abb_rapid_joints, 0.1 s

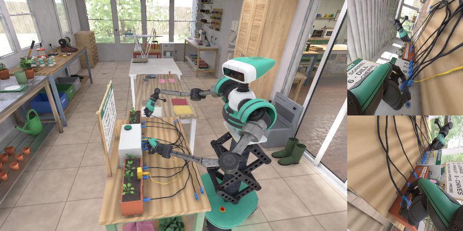R joints 54 45 -26 59 85 -70 -116, 651 -396 61, 60 -12 -79, -1 99 -17, 3, tips 18 34 106, 19 58 107, 7 45 63, -10 43 55, -22 42 51. L joints 55 34 -56 76 110 -32 -95, 645 53 61, 60 -32 -73, -1 91 -41, 3, tips 17 -34 106, 19 -58 108, 6 -46 62, -10 -43 56, -22 -42 51. Torso joints 238. Base. Camera 640 1030 864, -14 -86 -49, -99 14 3
T_ROB_R: MoveAbsJ [53.7,44.9,-26.5,58.5,84.7,-70.1,-116.5], vmax, fine, tool0;
T_ROB_R: g_MoveTo 2.6;
T_ROB_R: Set_thumb [18.1,33.8,106.1];
T_ROB_R: Set_index [19.2,57.7,107.5];
T_ROB_R: Set_middle [6.7,45.2,62.9];
T_ROB_R: Set_ring [-10.2,43.2,55.4];
T_ROB_R: Set_little [-21.9,41.6,50.7];
T_ROB_L: MoveAbsJ [55.2,34.4,-55.5,76.1,110.1,-32.1,-95.2], vmax, fine, tool0;
T_ROB_L: g_MoveTo 2.6;
T_ROB_L: Set_thumb [17.4,-34.1,106.1];
T_ROB_L: Set_index [19.4,-57.7,108.4];
T_ROB_L: Set_middle [6.4,-45.7,62.1];
T_ROB_L: Set_ring [-10.1,-43.0,55.6];
T_ROB_L: Set_little [-22.0,-42.0,50.7];
Set_torso [237.9];
Set_base [0.0,0.0,0.0];

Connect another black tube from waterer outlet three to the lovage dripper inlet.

T_ROB_R: MoveAbsJ [54.2,44.4,-26.8,57.4,84.6,-70.4,-116.8], vmax, fine, tool0;
T_ROB_R: g_MoveTo 0.0;
T_ROB_R: Set_thumb [18.2,39.8,103.2];
T_ROB_R: Set_index [20.1,51.6,103.9];
T_ROB_R: Set_middle [6.7,45.2,63.0];
T_ROB_R: Set_ring [-10.5,43.1,55.3];
T_ROB_R: Set_little [-21.1,40.7,51.7];
T_ROB_L: MoveAbsJ [54.9,33.9,-55.2,75.4,110.5,-32.5,-96.3], vmax, fine, tool0;
T_ROB_L: g_MoveTo 0.0;
T_ROB_L: Set_thumb [18.1,-41.2,103.1];
T_ROB_L: Set_index [20.2,-50.1,104.3];
T_ROB_L: Set_middle [6.4,-45.2,62.4];
T_ROB_L: Set_ring [-10.0,-42.6,55.9];
T_ROB_L: Set_little [-21.3,-41.1,51.4];
Set_base [0.1,0.0,0.0];
